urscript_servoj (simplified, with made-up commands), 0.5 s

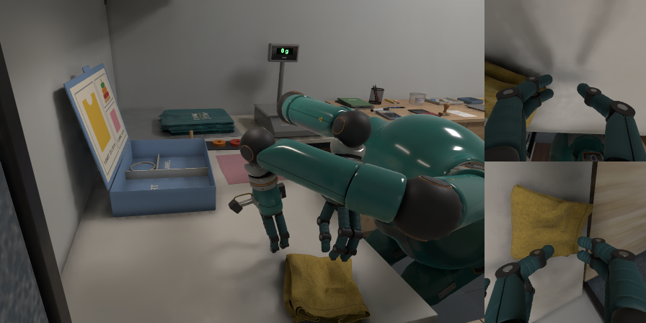R joints 147 18 -75 78 91 -73 10, 470 259 857, 24 38 -90, 4 92 40, 33, tips 0 -25 145, 12 25 146, -12 25 146. L joints 134 59 -81 86 -66 100 -32, 540 132 799, -23 0 -97, 0 -100 0, 35, tips 0 26 145, 12 -27 148, -12 -25 147. Torso joints 224. Base. Camera 777 671 1243, -25 -88 -40, -97 26 4
right: servoj([2.5573, 0.3093, -1.3041, 1.3693, 1.5964, -1.2784, 0.1815])
right: rq_move(187)
right: set_thumb([0.000, -0.025, 0.145])
right: set_index([0.012, 0.025, 0.146])
right: set_middle([-0.012, 0.025, 0.146])
left: servoj([2.3364, 1.0302, -1.4196, 1.4972, -1.1527, 1.7476, -0.5627])
left: rq_move(184)
left: set_thumb([0.000, 0.026, 0.145])
left: set_index([0.012, -0.027, 0.148])
left: set_middle([-0.012, -0.025, 0.147])
set_torso([0.224])
set_base([0.000, 0.000, 0.0000])

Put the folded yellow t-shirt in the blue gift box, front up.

right: servoj([2.6389, 0.2761, -1.3291, 1.3780, 1.6750, -1.4000, 0.3298])
right: rq_move(185)
right: set_thumb([0.000, -0.027, 0.146])
right: set_index([0.012, 0.025, 0.147])
right: set_middle([-0.012, 0.026, 0.147])
left: servoj([2.4002, 1.0303, -1.3940, 1.4811, -1.1422, 1.8221, -0.5846])
left: set_index([0.012, -0.026, 0.147])
